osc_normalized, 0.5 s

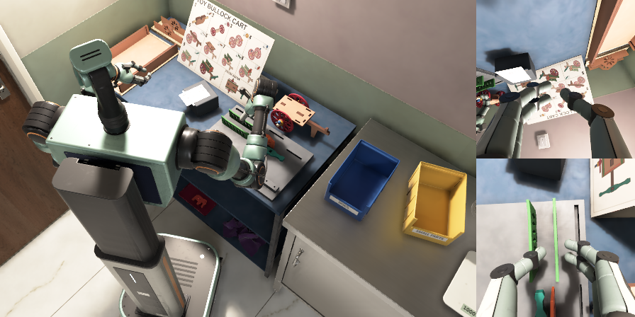R 535 -250 84, 16 30 -94, 88 -47 0, 28, tips 0 -23 146, 12 22 147, -12 22 147. L 582 182 193, 68 -44 -58, 68 67 29, 13, tips 0 16 146, 12 -14 147, -12 -15 147. Base. Camera -515 -432 1367, 55 11 -83, 21 -98 0

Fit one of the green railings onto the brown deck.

[0.014, 0.013, -0.056, 0.000, 0.000, 0.000, 0.72, 0.000, 0.032, 0.000, 0.000, -0.032, 0.000, 0.000, -0.038, 0.000, 0.000, 0.000, 0.000, 0.000, 0.000, 0.000, 0.79, 0.000, 0.000, 0.000, 0.000, 0.000, 0.000, 0.000, 0.000, 0.000, 0.000, 0.000, 0.000]
